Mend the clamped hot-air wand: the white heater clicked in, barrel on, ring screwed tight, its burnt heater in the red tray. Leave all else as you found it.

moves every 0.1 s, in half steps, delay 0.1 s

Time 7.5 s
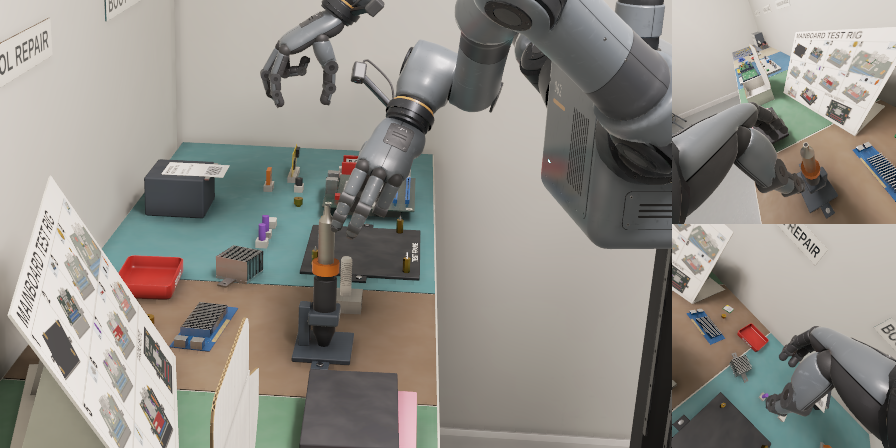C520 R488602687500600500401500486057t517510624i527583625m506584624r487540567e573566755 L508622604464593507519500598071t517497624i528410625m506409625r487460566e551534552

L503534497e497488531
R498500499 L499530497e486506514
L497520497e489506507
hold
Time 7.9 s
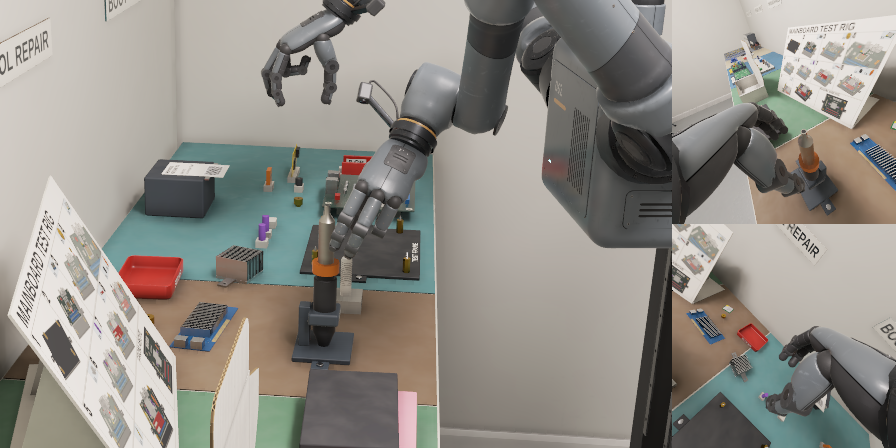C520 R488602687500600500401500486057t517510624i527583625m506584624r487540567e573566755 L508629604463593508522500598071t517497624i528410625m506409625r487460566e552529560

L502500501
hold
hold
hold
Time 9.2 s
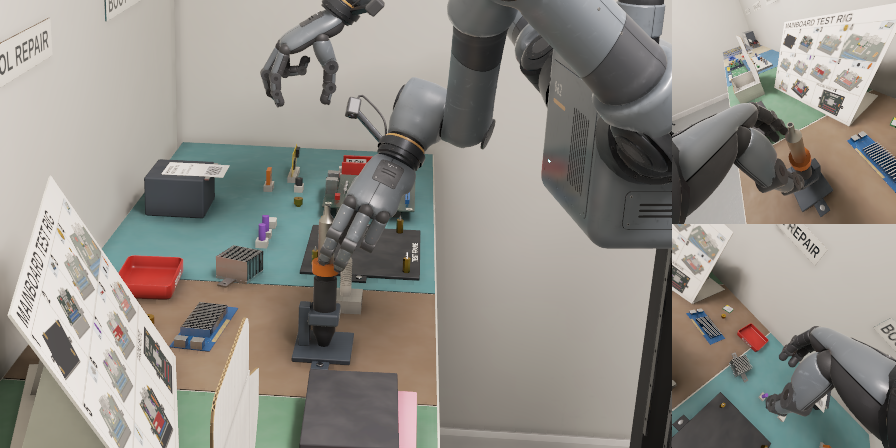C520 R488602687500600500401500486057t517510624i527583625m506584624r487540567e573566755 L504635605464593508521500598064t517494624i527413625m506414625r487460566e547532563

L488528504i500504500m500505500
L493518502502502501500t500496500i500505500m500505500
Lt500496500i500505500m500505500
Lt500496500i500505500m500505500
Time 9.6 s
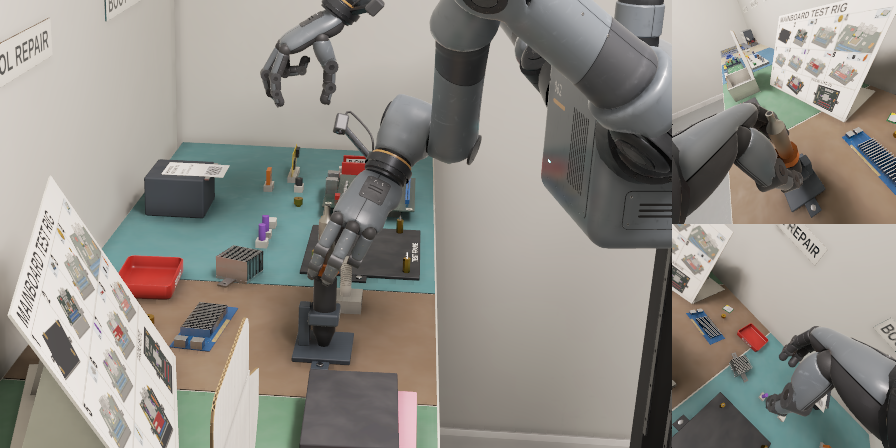C520 R488602687500600500401500486057t517510624i527583625m506584624r487540567e573566755 L501640607464593508522500598054t517490624i527418625m506420625r487460566e543536566

L502498501t500496500i500505500m500505500
Lt500496500i500505500m500505500
Lt500496500i499506500m500505500
Lt500496500i499506500m500505500
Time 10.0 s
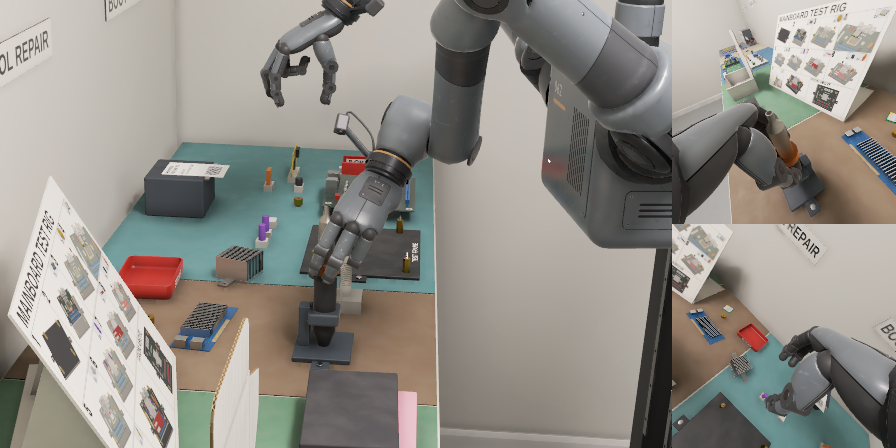C520 R488602687500600500401500486057t517510624i527583625m506584624r487540567e573566755 L501640607464593509522500597043t517485624i526425625m506426625r487460566e544536566

Lt500495500i499506500m500505500
Lt500495500i499506500m500505500
L500500500500498500500t500495500i500501500m500500499
L501500503500494500500t500495500m500499500
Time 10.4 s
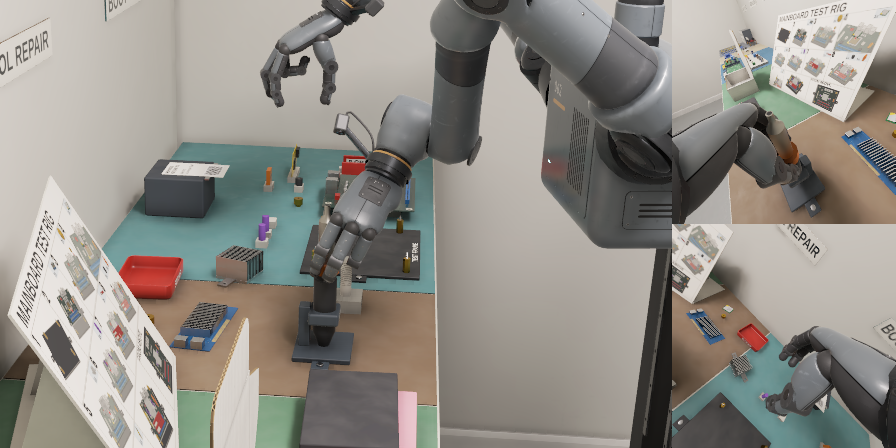C520 R488602687500600500401500486057t517510624i527583625m506584624r487540567e573566755 L501640607464593509522500598033t517480624i526430625m506431625r487460566e544536565

L501500503500488500500t500490498i499507498m500506498
L499500502500478500500t502472491i499518495m500516494r500500498
L499500502500470500500t505457481i498527490m500524489r500500497
L501500503500458500500t508453477i498528489m500525488e487510534
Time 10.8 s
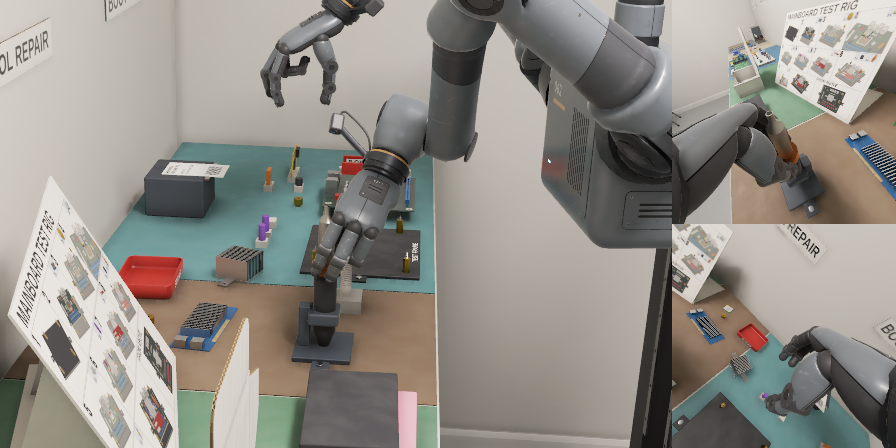C520 R488602687500600500401500486057t517510624i527583625m506584624r487540567e573566755 L501640607463593505513500599029t515477623i525431625m506432625r487460566e542537567

L501500503500444500500i498528489m500527487r500500497
L500500504500434500500t512454477r500500497
L500500504501430498500t513454477
L501500503501436498500r500500497e481526527
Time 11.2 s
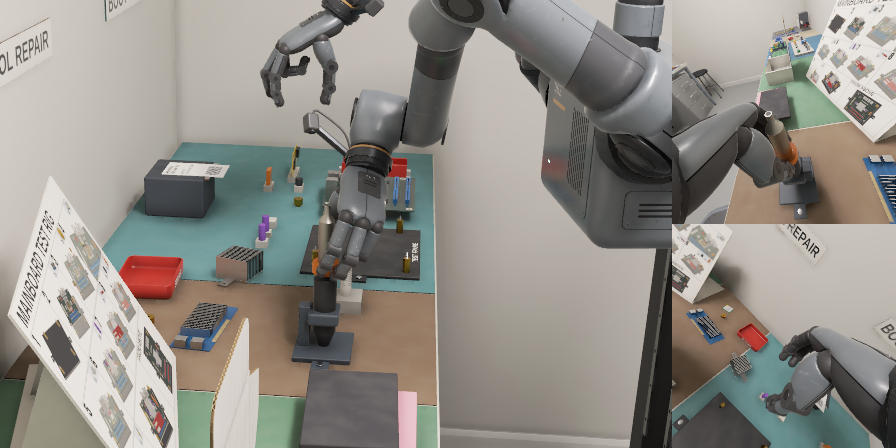C520 R488602687500600500401500486057t517510624i527583625m506584624r487540567e573566755 L501640607463593490474500596027t512475623i525432625m506432624r487460562e539540574

L499500502500448500500
L499500502500470500500m500524488r500499497
L498500499500490500500
Lt507458481i498525491m500521491r500499498
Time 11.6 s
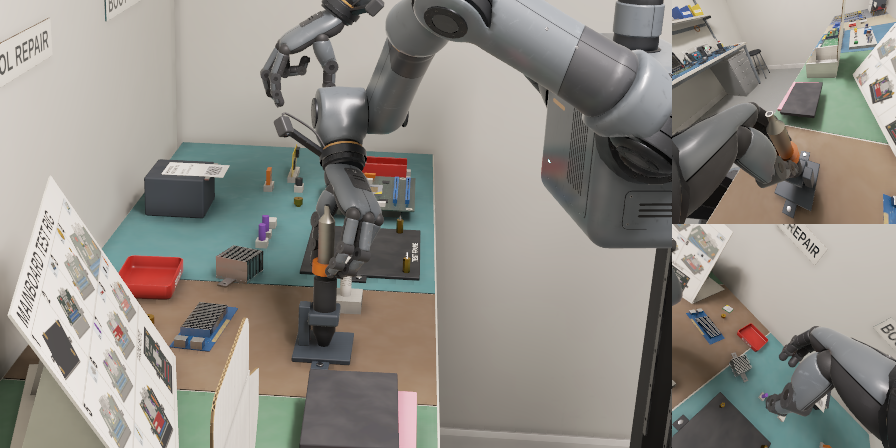C520 R488602687500600500401500486057t517510624i527583625m506584624r487540567e573566755 L501640607470593478440500580027t517476623i525432625m506434624r487459559e536545578

Lt506463485i498522492m500518492r500499498
Lt507459482i498524491m500520491
L498500499500492500500t506463485i498522493m500518492r500499499
L497500501500482500500t505469489i498518494m500515494r500499499
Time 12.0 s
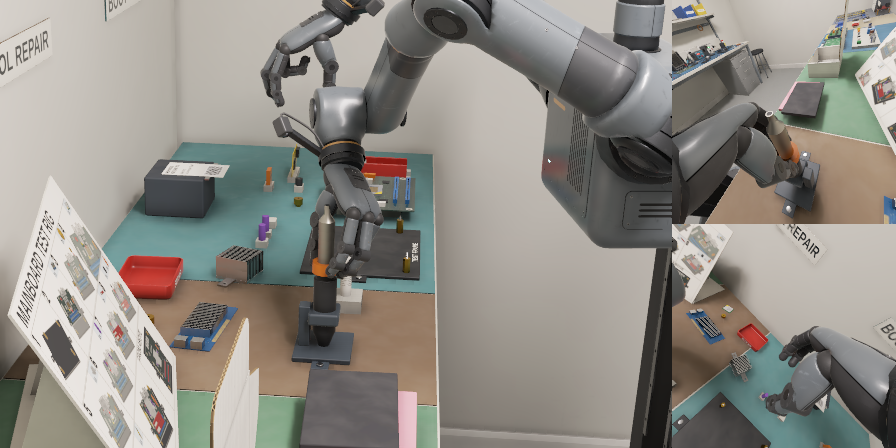C520 R488602687500600500401500486057t517510624i527583625m506584624r487540567e573566755 L501640607471593477439500579028t517477624i525432625m506434624r487458556e535545578

L497500501500464500500t505472491i499517495m500513495e494512511
L496500500500444500500m500514495
L493500502500418500500r500500501e483532504
L493500502500398500500
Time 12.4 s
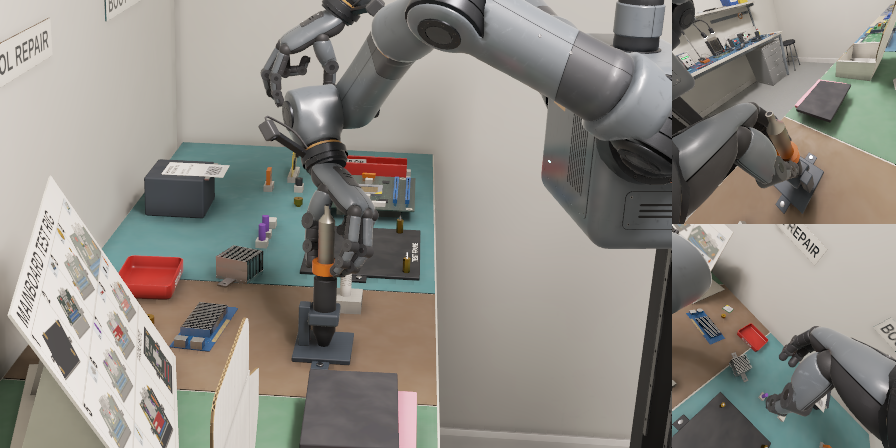C520 R488602687500600500401500486057t517510624i527583625m506584624r487540567e573566755 L501640608480593469416500554028t517477624i525432625m506434624r486457555e534548580

L491500501500388500500t504474492i499516495m500513495e485534484
L489502500502386501500e486540452
L490502498500386500500t504475493m500512496e488558408
L491502495500386500500e499570373
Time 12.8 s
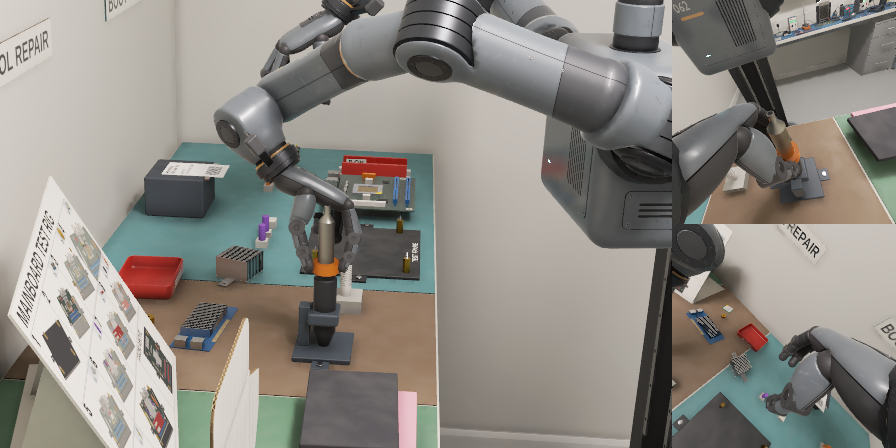C520 R488602687500600500401500486057t517510624i527583625m506584624r487540567e573566755 L500640608509593464403500475028t518478623i525432625m506434624r486457556e530556575

L490504492500386500500t502475493i499515496m500511496e518570362
L491504490500386500500m500510496e539558363
L493502489502384501500e556526374
L494502487502384501500e572492388
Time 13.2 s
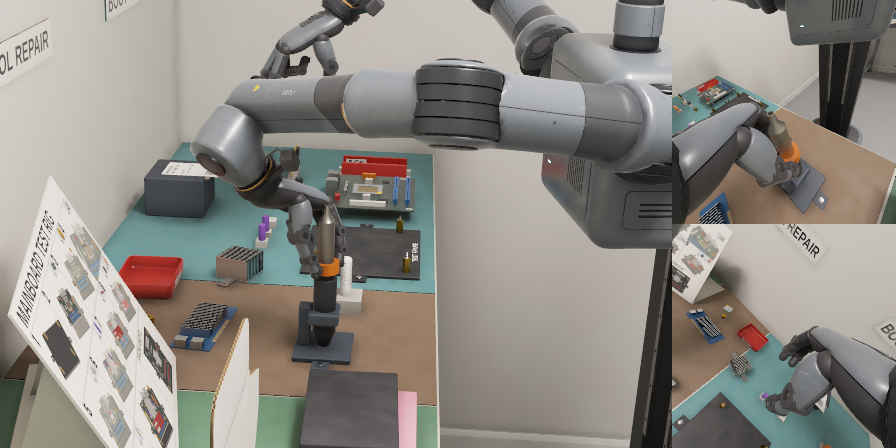C520 R488602687500600500401500486057t517510624i527583625m506584624r487540567e573566755 L500640608534593483455500411028t518478624i525432625m506434624r486457556e533570547

L494502487499386502500e582466407
L497502486499390502500e587454424
L498502489502408501500e576454446
L497502490502430501500e556458470
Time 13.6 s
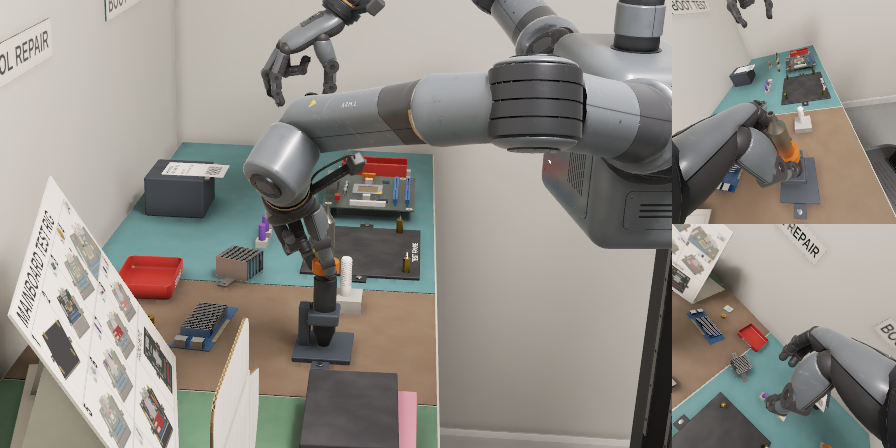C520 R488601687500600500401500486057t517510624i527583625m506584624r487540567e573567755 L499640608535593513536499407028t519477623i525432625m506434624r486457556e550565527

L498502493499460502500
L498500495499486502500
hold
hold
